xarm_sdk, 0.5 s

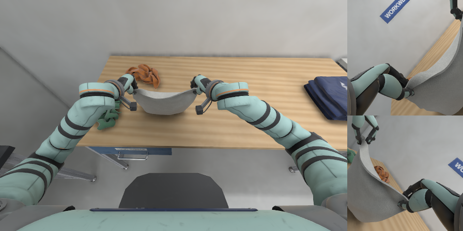R 466 -85 1035, 36 13 -92, 87 32 38, 0, tips 14 37 104, 17 50 104, 2 45 106. L 474 157 1035, 38 -6 -92, -91 15 -39, 2, tips 13 -28 105, 19 -42 105, 3 -44 107. Base. Head 0 53. Camera 104 0 1410, 54 0 -84, 0 -100 0
right.set_servo_cartesian([465.7, -84.9, 1034.8, 157.4, 0.2, 110.4])
right.set_gripper_position(0)
right.move_thumb(14.2, 36.8, 103.9)
right.move_index(17.5, 50.0, 104.2)
right.move_middle(2.4, 45.2, 106.4)
left.set_servo_cartesian([474.0, 156.6, 1035.1, -157.3, 0.0, -99.6])
left.set_gripper_position(24)
left.move_thumb(13.0, -27.9, 105.4)
left.move_index(18.7, -41.9, 105.4)
left.move_middle(2.9, -43.7, 106.9)
base.move(0.0, 0.0, 0.0)
head.move(0.0, 52.7)

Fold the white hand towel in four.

right.set_servo_cartesian([477.7, -100.3, 1095.3, 152.0, 0.4, 103.9])
right.set_gripper_position(6)
right.move_thumb(13.8, 48.0, 99.2)
right.move_index(16.9, 46.2, 103.1)
right.move_middle(3.8, 37.6, 102.9)
left.set_servo_cartesian([483.0, 143.4, 1096.7, -151.9, -0.2, -100.7])
left.set_gripper_position(0)
left.move_thumb(14.1, -47.1, 98.6)
left.move_index(16.8, -30.6, 100.4)
left.move_middle(3.6, -36.2, 103.2)
base.move(0.0, 0.1, 0.0)
